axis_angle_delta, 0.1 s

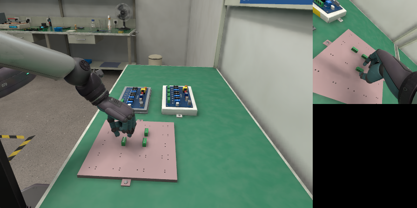R 516 -48 41, 0 0 -100, 100 0 0, 12, tips 15 28 124, 15 67 126, 6 43 74, -10 40 66, -22 39 59. Base. Camera 646 -589 422, -4 89 -45, 100 6 2

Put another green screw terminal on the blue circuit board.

position: 0.0 -0.1 -0.6; gripper: 1.2; thumb: 0.0 0.0 0.0; index: -0.1 0.0 0.0; middle: 0.0 0.0 0.0; ring: 0.0 0.0 -0.1; little: 0.0 0.0 0.0
base: 0.0 0.0 0.0
